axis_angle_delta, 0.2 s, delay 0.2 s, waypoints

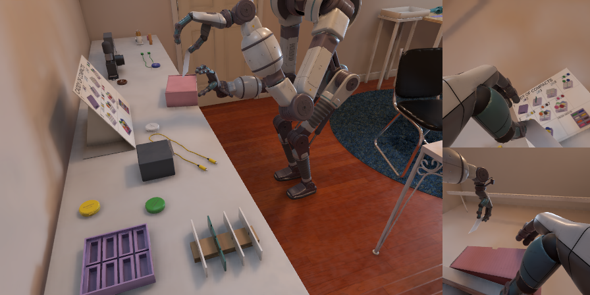R 651 -62 854, 82 57 1, -3 2 100, 106, tips 21 -5 153, 30 121 155, 6 121 154. L 771 266 1153, 64 3 -77, -77 -3 -64, 43, tips 21 -26 153, 30 -90 154, 6 -90 154. Base. Camera 973 1411 1448, -23 -79 -56, -96 30 -2

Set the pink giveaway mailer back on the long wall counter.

right position: -1.5 0.0 0.2; rotation: -1.00 -0.01 0.09 5.1; gripper: 11.0; thumb: 0.0 -0.1 0.0; index: 0.0 0.2 0.0; middle: 0.0 0.2 0.0
left position: 0.0 -0.1 0.0; rotation: 0.50 -0.86 -0.10 0.4; thumb: 0.0 0.0 0.0; index: 0.0 0.0 0.0; middle: 0.0 0.0 0.0
base: 0.0 0.0 0.0
